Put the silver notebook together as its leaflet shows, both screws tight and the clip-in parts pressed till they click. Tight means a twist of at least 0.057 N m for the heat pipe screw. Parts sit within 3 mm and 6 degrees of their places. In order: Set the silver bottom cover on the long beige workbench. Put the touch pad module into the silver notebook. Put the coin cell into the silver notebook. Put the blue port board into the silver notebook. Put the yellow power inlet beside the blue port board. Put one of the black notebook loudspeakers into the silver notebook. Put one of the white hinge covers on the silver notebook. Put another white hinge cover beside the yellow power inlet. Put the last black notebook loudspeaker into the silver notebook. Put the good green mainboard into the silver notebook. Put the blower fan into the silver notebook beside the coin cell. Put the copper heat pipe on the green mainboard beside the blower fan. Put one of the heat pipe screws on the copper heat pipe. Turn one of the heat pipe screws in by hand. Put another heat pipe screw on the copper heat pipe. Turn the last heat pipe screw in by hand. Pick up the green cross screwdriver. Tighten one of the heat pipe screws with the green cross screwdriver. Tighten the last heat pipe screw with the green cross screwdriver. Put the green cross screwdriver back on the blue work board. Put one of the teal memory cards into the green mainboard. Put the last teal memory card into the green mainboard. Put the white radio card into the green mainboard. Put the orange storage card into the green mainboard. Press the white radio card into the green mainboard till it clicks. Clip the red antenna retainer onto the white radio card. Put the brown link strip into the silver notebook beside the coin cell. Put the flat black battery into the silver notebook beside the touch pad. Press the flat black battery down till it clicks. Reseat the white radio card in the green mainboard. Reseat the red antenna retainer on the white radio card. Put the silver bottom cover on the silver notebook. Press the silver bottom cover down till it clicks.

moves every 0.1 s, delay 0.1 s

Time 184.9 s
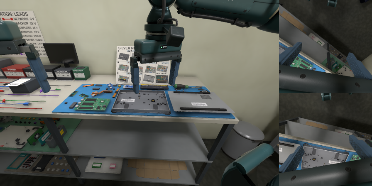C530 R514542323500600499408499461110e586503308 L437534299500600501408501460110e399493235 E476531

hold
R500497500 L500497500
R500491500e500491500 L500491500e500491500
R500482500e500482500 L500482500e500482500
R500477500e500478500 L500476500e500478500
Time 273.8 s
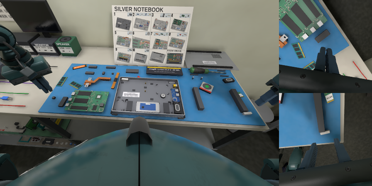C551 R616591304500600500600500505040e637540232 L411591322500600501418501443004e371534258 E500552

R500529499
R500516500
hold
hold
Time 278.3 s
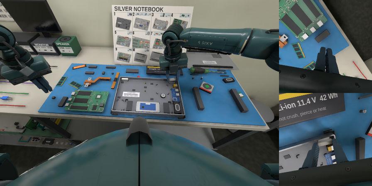C551 R544604348522598498597478492033e591538305 L411590322500600501418501443004e371534258 E500552

R500504500
R500502500
R500502500500500500510
R500502500500500500506
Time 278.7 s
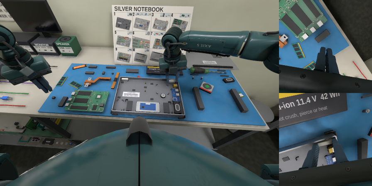C551 R544605348522598498597478492033e591539305 L411590322500600501418501443004e371534258 E500552

hold
hold
R500498500
R499494500
R498490500500500501500
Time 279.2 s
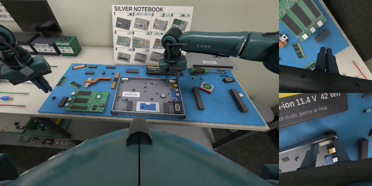C551 R544605348522598498597478492039e591539305 L411590322500600501418501443004e371534258 E500552

R499493500500501506500
R501499500500501512500
R502502500500500515500
R502501500501500514500
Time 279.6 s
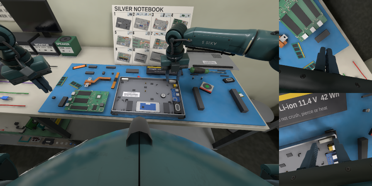C551 R544603348513599498599487491039e595539303 L411590322500600501418501443004e371534258 E500552

R501500500501500509500
hold
hold
R500501500500500500468
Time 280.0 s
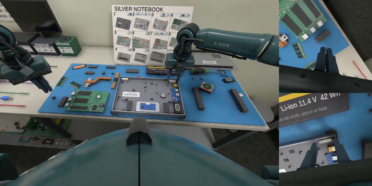C551 R545603348499600499600501491039e601541299 L411590322500600501418501443004e371534258 E500552

hold
hold
hold
hold
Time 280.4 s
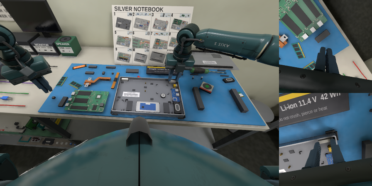C551 R545603348499600499600501491020e601541299 L411590322500600501418501443004e371534258 E500552

hold
hold
R500503500
R500506500
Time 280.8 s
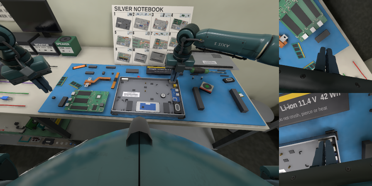C551 R545603348499600499600501491003e601541299 L411590322500600501418501443004e371534258 E500552

R500507499
R500506499
R500506499
R500508499
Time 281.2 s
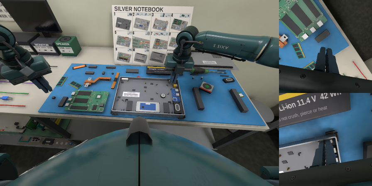C551 R545605349499600500600501491004e601542299 L411590322500600501418501443004e371534258 E500552

R500509499
R500511498
hold
hold
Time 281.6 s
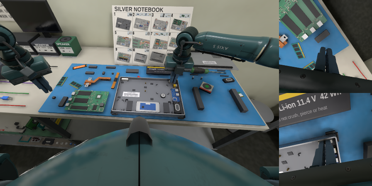C551 R545605349499600501600501491004e601542300 L411590322500600501418501443004e371534258 E500552

R500503499
R502495499
R507483499
R515474501500502500500
R529481502500513500500
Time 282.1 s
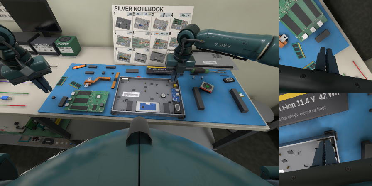C551 R547600348499600500600501491003e604539298 L411590322500600501418501443004e371534258 E500552

R541492503500524500529e521492484
R551498504500528500500
R556499505500529500500
R559501505500529500500
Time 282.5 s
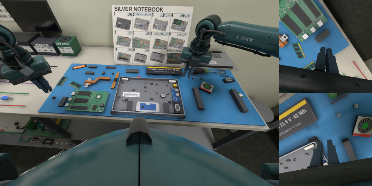C551 R566597349499600500590501457019e614538289 L411590322500600501418501443004e371534258 E500552

R558500505500528499500
R558500505500528499500
R558500505500529500500
R559501504500529500500
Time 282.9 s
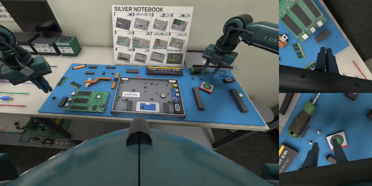C551 R589597351499600500568501426032e620538283 L411590322500600501418501443004e371534258 E500552

R557500504500528499500
R550500504500526499500
R541503504501523499500
R529509502501515499500
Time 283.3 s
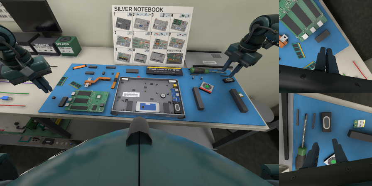C551 R615597353499600500527500404032e623539278 L411590322500600501418501443004e371534258 E500552

R517513501
R507510501
hold
hold
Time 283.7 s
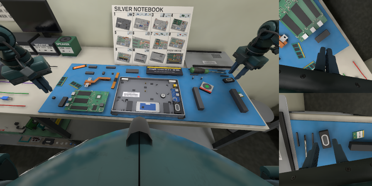C551 R621601353500600500518500402032e623541278 L411590322500600501418501443004e371534258 E500552

hold
R499508500499501500500
R498516500499502501500e498502502
R498516500
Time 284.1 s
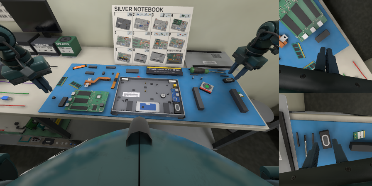C551 R621602354500600500518500402032e623541279 L411590322500600501418501443004e371534258 E500552

R499512500
R499508499
R500505500
hold
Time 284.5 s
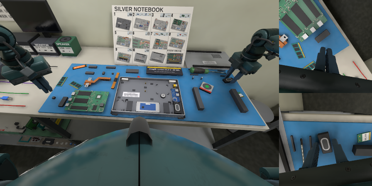C551 R621608353499600500517500401032e622543279 L411591322500600501418500443004e371534258 E500552

R500501500500500500480
hold
hold
hold
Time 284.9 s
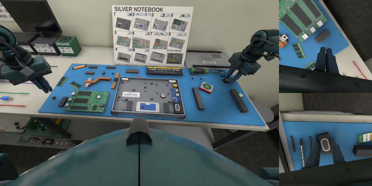C551 R621609353499600500517500401025e622543279 L411591322500600501418500443004e371534258 E500552

R500498500
R500492500
R499484500
R493476498
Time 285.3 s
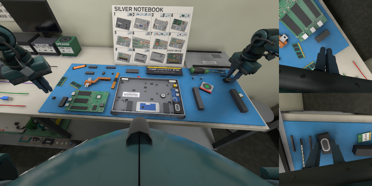C551 R621607353499600500517500401025e623542279 L411591322500600501418500443004e371534258 E500552

R484473496500499500500
R467480491501492501500
R450491487501485503500
R442498484501482503500
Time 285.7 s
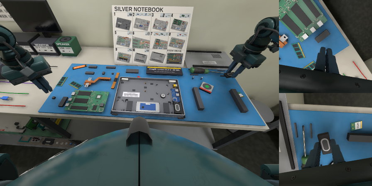C551 R610597351498600501525501403025e625539276 L411591322500600501418500443004e371534258 E500552

R439500483502483503500
R437500482502483503500e498499502
R437500482502483504500e494498509
R437501483502483504500e491500513
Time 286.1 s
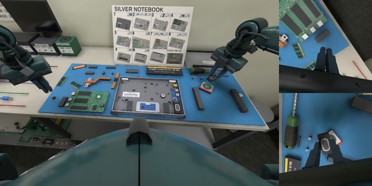C551 R584597343495600503549505413025e624539277 L411590322500600501418500443004e371534258 E500552

R437501483502483503500e488501517
R438500482501484503500e485501519
R438500482502484503500e481498522
R439500482502483503500e478500524
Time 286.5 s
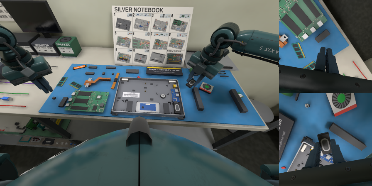C551 R556597336490599504569510428025e617539286 L411591322500600501418500443004e371534258 E500551

R439499482502483503500e475501525
R439500483502483503500
R438500483502483503500
R438499482502484503500
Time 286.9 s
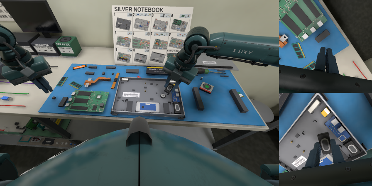C551 R533597330486599504583514446025e608539295 L411591322500600501418500443004e371534258 E500551

R439500482502484503500
R439500482502483503500e454501523
R440500483502483503500e452499520
R444499484503483503500
